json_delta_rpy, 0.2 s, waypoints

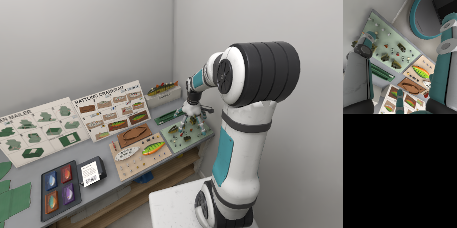R 498 -65 209, 0 0 -100, 0 100 0, 158, tips 0 -90 147, 112 -36 129, 53 73 147, -53 73 147, -112 -36 129. Base. Camera 17 167 869, 63 -16 -76, -25 -97 0

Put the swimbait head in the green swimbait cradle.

{"arm": {"position": {"x": 0.0, "y": -0.1, "z": -24.9}, "rotation": {"roll": 0.0, "pitch": -0.1, "yaw": 0.0}, "thumb": {"thumb_x": 0.0, "thumb_y": 0.1, "thumb_z": 0.0}, "index": {"index_x": 0.0, "index_y": -0.6, "index_z": -0.3}, "little": {"little_x": 0.0, "little_y": -0.6, "little_z": -0.3}}, "base": {"forward": -0.1, "left": 0.1, "turn_left": 0.0}}
